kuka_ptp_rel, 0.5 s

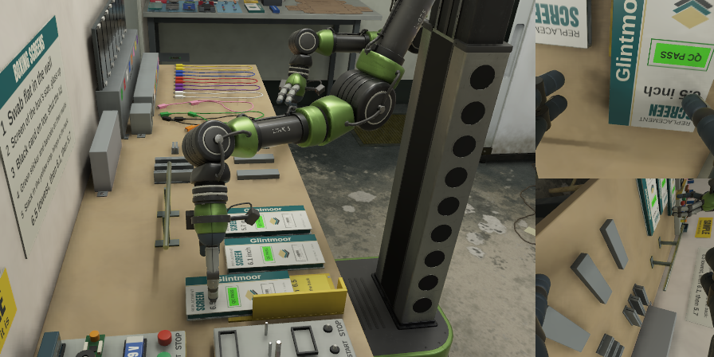R joints -4 -33 126 19 -82 -62, 318 -59 911, 36 80 -47, 19 43 88, 126, tips 0 -75 146, 12 75 146, -12 74 147. L joints 23 21 71 -34 -78 -111, 554 483 848, 0 -5 -100, 1 100 -5, 100, tips 0 59 146, 12 -58 147, -12 -58 147. Torso joints 692. Base. Camera 590 1213 1463, -15 -85 -50, -99 15 5

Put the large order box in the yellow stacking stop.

R: PTP_REL {A1 -0.06, A2 -0.14, A3 0.11, A4 -0.02, A5 0.09, A6 0.03}
L: PTP_REL {A1 -2.64, A2 6.10, A3 -11.97, A4 1.45, A5 2.90, A6 4.99}
L: GRIP(100.5)
